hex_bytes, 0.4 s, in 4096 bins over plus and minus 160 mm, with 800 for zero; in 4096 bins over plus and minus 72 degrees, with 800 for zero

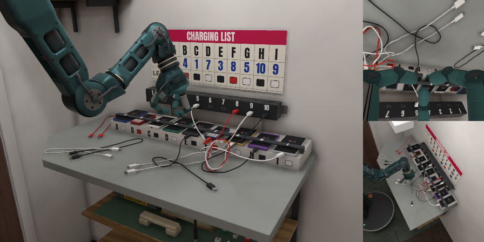R -37 314 993, -3 94 35, -69 -27 67, 22, tips 0 -20 136, 17 10 137, -17 10 136. Base. Camera 491, -1 33 95, 100 3 0

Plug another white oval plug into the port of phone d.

7FC7F8801800800800DA88008008008008008008008008008008008F3
